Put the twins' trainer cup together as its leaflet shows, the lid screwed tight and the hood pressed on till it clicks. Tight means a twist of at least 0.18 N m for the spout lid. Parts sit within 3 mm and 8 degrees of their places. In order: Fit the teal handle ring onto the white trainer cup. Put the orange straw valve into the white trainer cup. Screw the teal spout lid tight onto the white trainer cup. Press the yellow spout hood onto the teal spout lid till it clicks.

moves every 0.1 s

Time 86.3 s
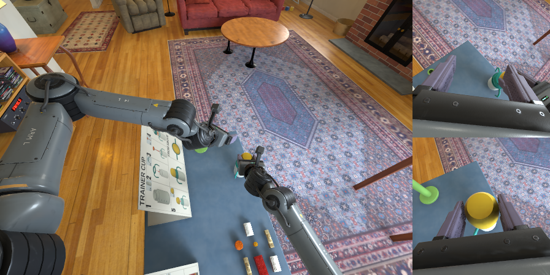C554 R544666343505562578600499494056e577622219 L519633354548564560578500438084e413568327 E538554

R498515510
R499516503e492505502
R500515501e494506500
R500511500
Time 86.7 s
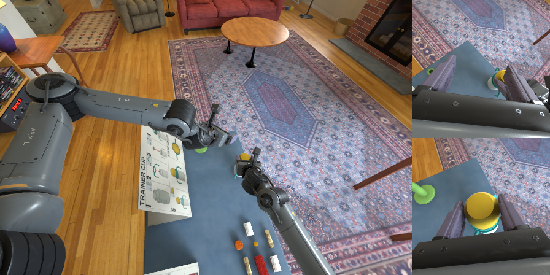C554 R544673346505562579600499494057e573623221 L519633354548564560578500438084e413568327 E538554

R500506500
hold
R500503499499500500507
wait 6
R500503499500500500490
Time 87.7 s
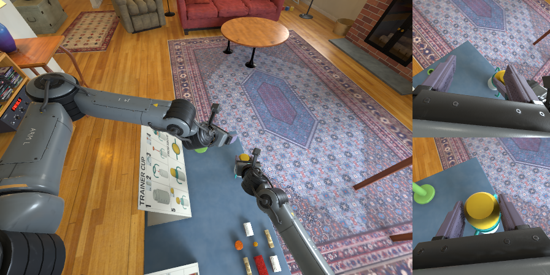C554 R544673346505562579600499494058e573623221 L519632354548564560578500438084e413568327 E538554

hold
hold
R500503499499500500500
R500505499
R500507499
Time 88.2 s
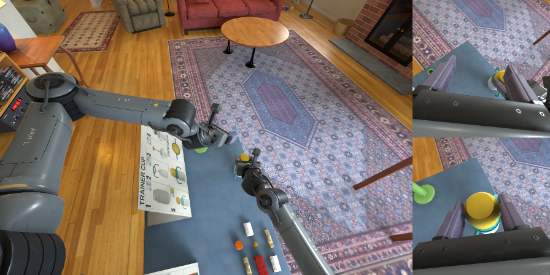C554 R544673346505561579600500494058e573624220 L519632354548564560578500438084e413568327 E538554

R500510499
R500512498
R500512498
hold
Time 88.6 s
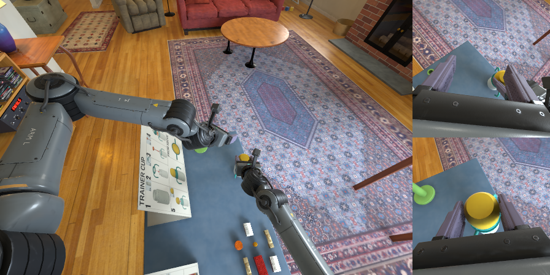C554 R544674347505561579600500494058e573624220 L519632354548564560578500438084e413568327 E538554

R500510498
R500507497
R500503498
R500499498
R500496498
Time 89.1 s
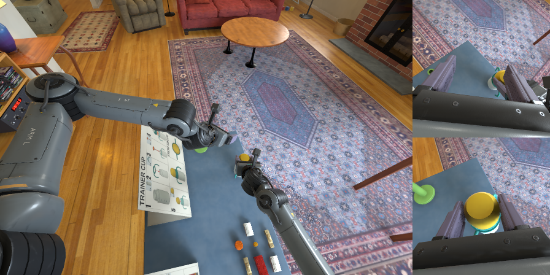C554 R544673346505561579600500494058e573623220 L519632354548564560578500438084e413568327 E538554

R500495500
R500496501
hold
hold
